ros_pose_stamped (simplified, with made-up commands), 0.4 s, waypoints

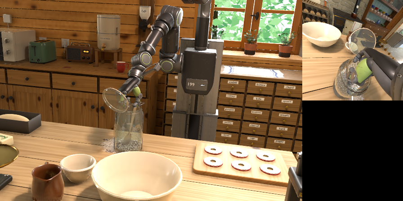R 537 -228 177, 20 27 -94, 79 -61 0, 11, tips 18 32 97, 21 69 97, 7 50 68, -12 46 59, -26 44 54. Camera 1614 49 558, -94 -17 -29, -20 98 5
pose: {position: {x: 0.5367, y: -0.2280, z: 0.1771}, orientation: {x: -0.883, y: -0.436, z: -0.154, w: 0.078}}
gripper: {position: 0.0114}
thumb: {thumb_x: 0.0183, thumb_y: 0.0317, thumb_z: 0.0971}
index: {index_x: 0.0205, index_y: 0.0690, index_z: 0.0973}
middle: {middle_x: 0.0066, middle_y: 0.0497, middle_z: 0.0678}
ring: {ring_x: -0.0117, ring_y: 0.0462, ring_z: 0.0592}
little: {little_x: -0.0263, little_y: 0.0444, little_z: 0.0544}

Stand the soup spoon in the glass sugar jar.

pose: {position: {x: 0.5360, y: -0.2324, z: 0.2091}, orientation: {x: -0.883, y: -0.436, z: -0.153, w: 0.078}}
gripper: {position: 0.0174}
thumb: {thumb_x: 0.0183, thumb_y: 0.0282, thumb_z: 0.0976}
index: {index_x: 0.0205, index_y: 0.0721, index_z: 0.0973}
middle: {middle_x: 0.0066, middle_y: 0.0501, middle_z: 0.0695}
ring: {ring_x: -0.0117, ring_y: 0.0463, ring_z: 0.0638}
little: {little_x: -0.0264, little_y: 0.0440, little_z: 0.0579}
